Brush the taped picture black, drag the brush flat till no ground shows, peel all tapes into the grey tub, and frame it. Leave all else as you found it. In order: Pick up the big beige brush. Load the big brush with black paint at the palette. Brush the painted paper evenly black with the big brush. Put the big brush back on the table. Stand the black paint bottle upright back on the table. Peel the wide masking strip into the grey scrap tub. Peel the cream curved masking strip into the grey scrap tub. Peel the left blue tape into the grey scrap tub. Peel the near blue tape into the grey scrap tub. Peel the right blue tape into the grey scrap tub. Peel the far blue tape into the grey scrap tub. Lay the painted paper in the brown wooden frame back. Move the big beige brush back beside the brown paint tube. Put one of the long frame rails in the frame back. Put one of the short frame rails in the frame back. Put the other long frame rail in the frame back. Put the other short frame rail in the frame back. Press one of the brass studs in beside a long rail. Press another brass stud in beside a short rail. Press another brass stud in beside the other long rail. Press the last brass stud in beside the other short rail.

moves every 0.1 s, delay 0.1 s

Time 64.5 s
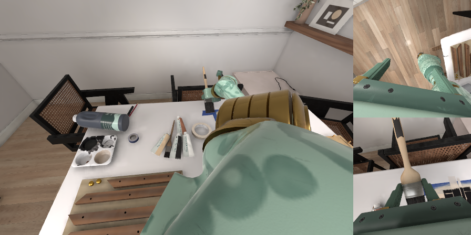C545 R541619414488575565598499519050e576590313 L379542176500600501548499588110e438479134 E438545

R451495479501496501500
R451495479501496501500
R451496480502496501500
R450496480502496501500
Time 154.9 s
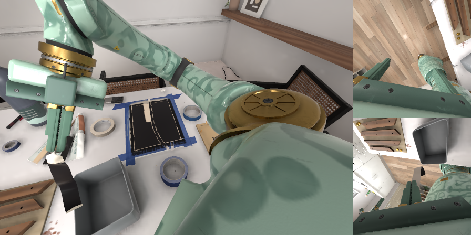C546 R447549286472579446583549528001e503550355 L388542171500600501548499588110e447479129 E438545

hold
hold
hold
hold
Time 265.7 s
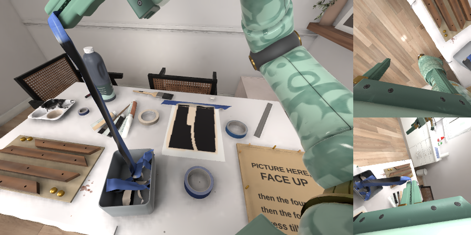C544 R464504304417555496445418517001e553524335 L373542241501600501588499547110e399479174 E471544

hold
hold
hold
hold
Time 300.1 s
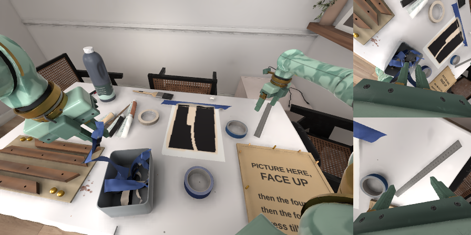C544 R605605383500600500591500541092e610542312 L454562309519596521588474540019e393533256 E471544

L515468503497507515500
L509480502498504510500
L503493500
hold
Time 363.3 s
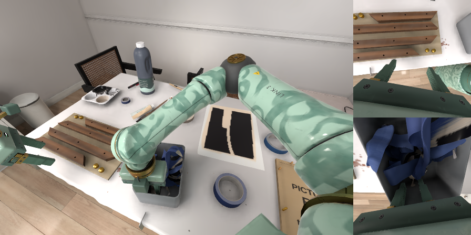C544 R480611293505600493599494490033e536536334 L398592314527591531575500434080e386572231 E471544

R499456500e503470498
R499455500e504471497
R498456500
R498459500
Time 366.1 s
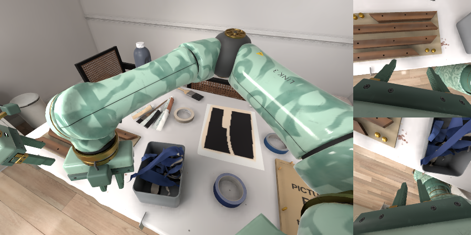C544 R463584288492599491597510524027e528523331 L398592314528591531575500434080e386572231 E471544

R537500537504483495494e536504509
R539502538504483494500e537504507
R536502536503484494500e534504505
R523501522502490496500
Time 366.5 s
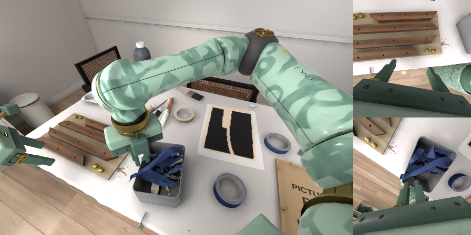C544 R481583306502600496586500551014e548525335 L398592314527591531575500434080e386572231 E471544

hold
R501499501
hold
hold
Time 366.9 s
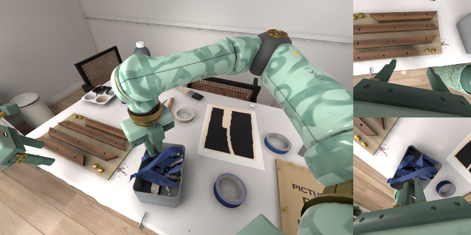C544 R485583309505600498583497556014e550525335 L398592314527591531575500434080e386572231 E471544

hold
R500513499
R500527499
R501532500
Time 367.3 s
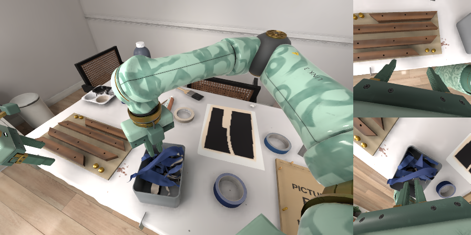C544 R485588309505600498583497556014e549529335 L398592314527591531575500434080e386572231 E471544

R501531500
R501530499
R500530499
R500531500e501526498
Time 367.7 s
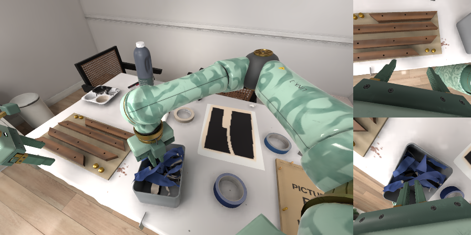C544 R485602309505600497583497556014e549538335 L398592314527591531575500434080e386572231 E471544

R500530501
R500523507
R500516515
R499511519
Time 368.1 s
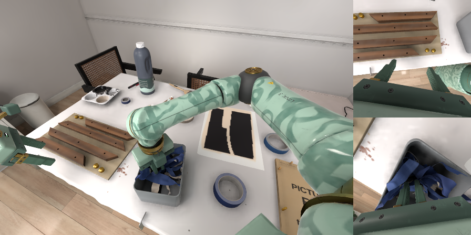C544 R485613311505600497583497556014e549546335 L398592314527591531575500434080e386572231 E471544

R499508519
R499504512
R500499504
R499490502501500501500
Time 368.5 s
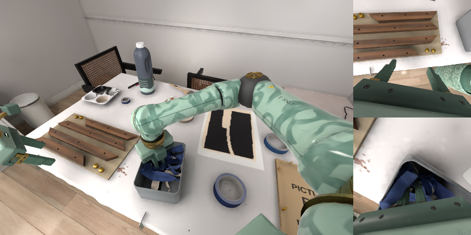C544 R484617318506600497583497556014e551549334 L398592314527591531575500434080e386572231 E471544

R499481502
R500474501
R500469501
R500466500
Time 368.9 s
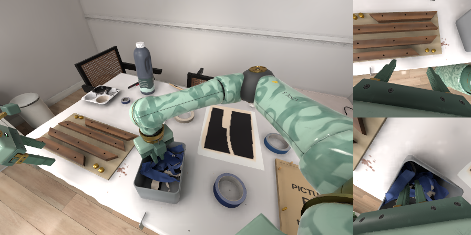C544 R484609319504600498583497556014e551544335 L398592314527591531575500434080e386572231 E471544

R500464499
R500463499
R500463499
R501463499e501479499
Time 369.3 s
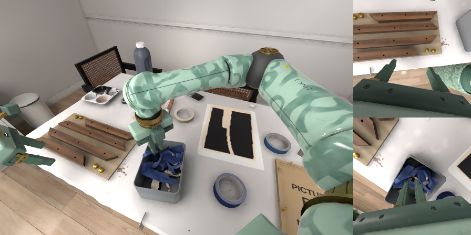C544 R484592319504600498583497556014e552530336 L398592314527591531575500434080e386572231 E471544

R501465499
R500479500
R500493500
hold
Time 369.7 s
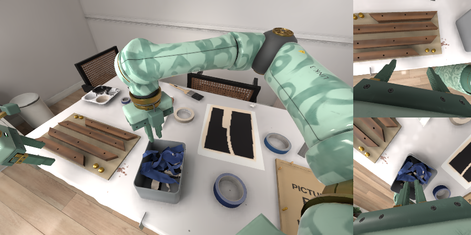C544 R484580319504600498583497556014e552524335 L398592314527591531575500434080e386572231 E471544

hold
R500500499
hold
hold
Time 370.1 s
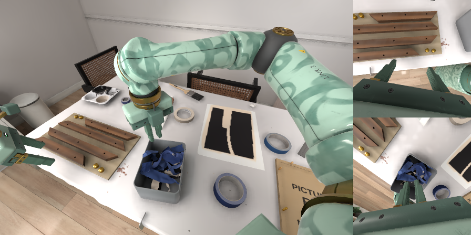C544 R484580319505600498583497556014e552524335 L398592314527591531575500434080e386572231 E471544

hold
R500500499
hold
hold
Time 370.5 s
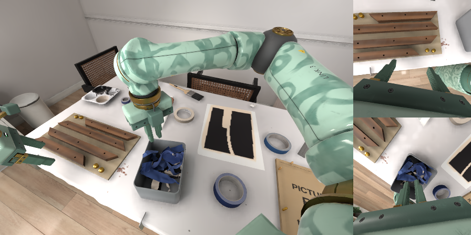C544 R484580319505600498583497556014e552524335 L398592314527591531575500434080e386572231 E471544

hold
R500497500e500493498 L501497499e497493498
R500490499e501478495 L501490499e493480494
R501482498e501466492 L500481499501500500500e493468493
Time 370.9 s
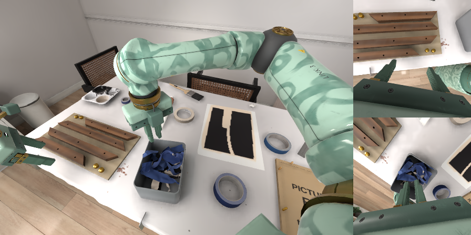C544 R484580319505600498583497556014e552523335 L398592314528591531575500434080e385571230 E471544

R501476498e502462490 L500475499e495462493
R501472499e501462489 L501472499e497461495
R500476500e501468490 L500476499e500467496
R500479500e501471491 L500478499e502471497
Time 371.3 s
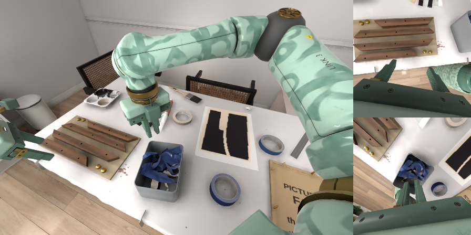C544 R482578322505600498583497556014e550515334 L396589318527591532575500434080e381563232 E471544

R500480500e501474492 L500481500e503473498
R500480500e500474492 L500481500500500501500e503474499
R500483500e500476493 L500483500e503476499
R500487500e499480494 L500488500500500500500e504479498
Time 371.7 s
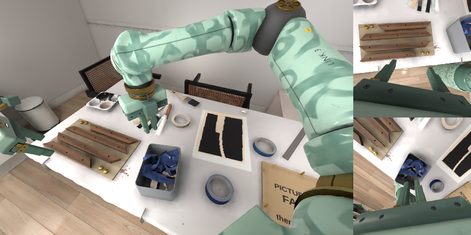C544 R480579326505600498583497556014e548511333 L394590322527591532575501434080e380559234 E471544

R500495500e499488497 Le503487499
Re498497499
hold
L500499500500500500500
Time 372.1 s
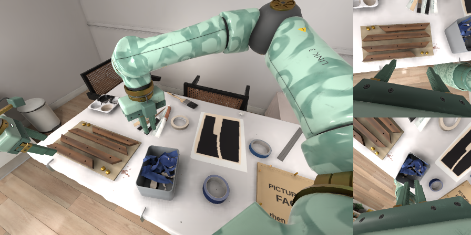C544 R479581328505600498583497556014e547512334 L393593323527591532575500434080e380560236 E471544

hold
hold
B500501496
L500499500 B499503489
